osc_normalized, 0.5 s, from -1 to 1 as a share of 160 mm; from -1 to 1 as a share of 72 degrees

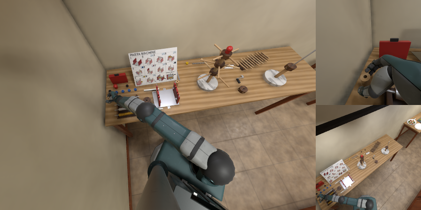R 209 790 891, -39 59 -71, 83 55 0, 45, tips 15 17 124, 24 77 126, 6 77 125. Base. Camera -5 201 1736, 38 19 -90, 45 -89 0

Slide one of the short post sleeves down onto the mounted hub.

[-0.003, 0.002, 0.000, -0.003, 0.006, 0.001, 0.24, 0.001, 0.026, 0.006, 0.000, -0.031, 0.000, 0.000, -0.035, 0.001, 0.000, 0.000, 0.000]
